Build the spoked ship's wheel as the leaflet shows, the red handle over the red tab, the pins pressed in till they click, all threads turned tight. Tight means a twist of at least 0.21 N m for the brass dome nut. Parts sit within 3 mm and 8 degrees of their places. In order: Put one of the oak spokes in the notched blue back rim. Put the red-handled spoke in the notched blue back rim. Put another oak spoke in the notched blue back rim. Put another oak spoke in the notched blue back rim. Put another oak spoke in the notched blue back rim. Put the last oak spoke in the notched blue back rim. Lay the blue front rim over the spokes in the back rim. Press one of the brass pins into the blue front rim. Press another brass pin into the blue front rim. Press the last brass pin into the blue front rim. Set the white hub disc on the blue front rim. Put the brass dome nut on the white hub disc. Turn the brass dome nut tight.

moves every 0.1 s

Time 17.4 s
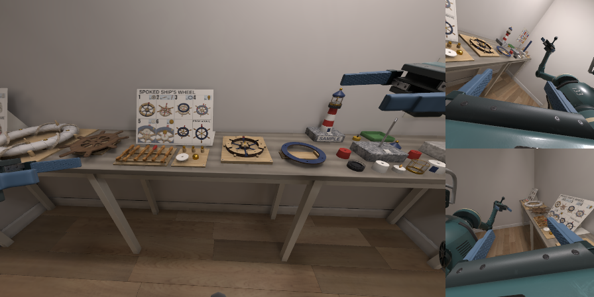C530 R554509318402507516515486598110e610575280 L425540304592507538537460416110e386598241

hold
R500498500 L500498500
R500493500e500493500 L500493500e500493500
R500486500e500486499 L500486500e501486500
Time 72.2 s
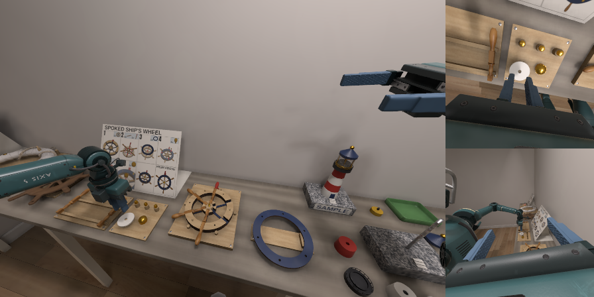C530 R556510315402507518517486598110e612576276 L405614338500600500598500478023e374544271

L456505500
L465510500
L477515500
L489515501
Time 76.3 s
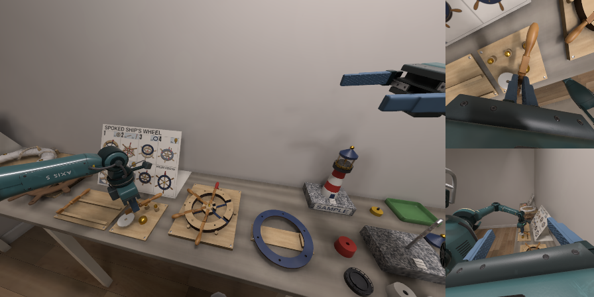C530 R556510315402507518517486598110e612576276 L422615339500600500564500423010e379544278

L533500501500519500500
L533500501500519499500
L533500501500518499500
L533501501500518500500
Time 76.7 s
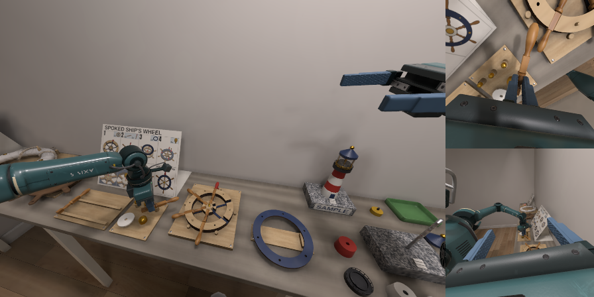C530 R556510315402507518517486598110e612576276 L436615339500600500540500409010e385545285

L532501501500519500500
L533500501500519500500
L533500501500519500500
L533500501500519500500e519497516
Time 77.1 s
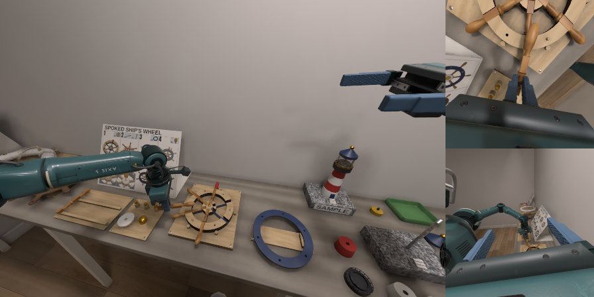C530 R556510315402507518517486598110e612576276 L450615340500600500513500401010e393545292

L533500501500519499500
L534499502501519499500
L533500501500518500500
L533500501500518500500
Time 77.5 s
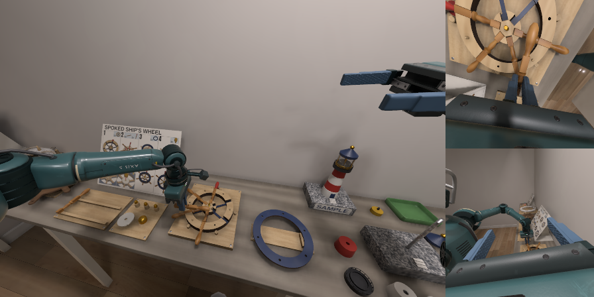C530 R556510315402507518517486598110e612576276 L464615340500600500485500401010e402545299

L533500501500519500500
L533500501500519500500
L533501501500519499500
L533502501501519499500
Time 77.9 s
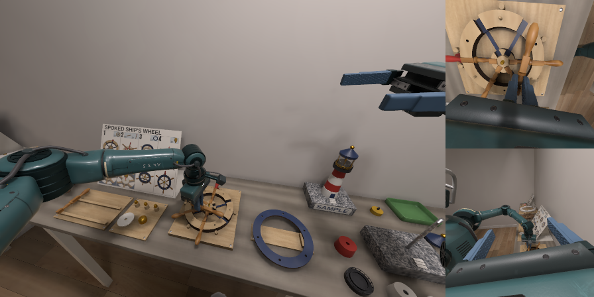C530 R556510315402507518517486598110e612576276 L479615341500600500458500409010e413546304

L533503501501519500500
L532505501500518500500
L530509501500517500500
L521514501500512500500
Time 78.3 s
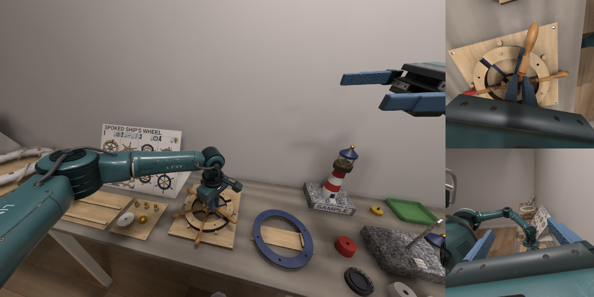C530 R556510315402507518517486598110e612576276 L492618341500600500436500423010e426548307

L512517501500507500500
L505513500
L501508500
hold
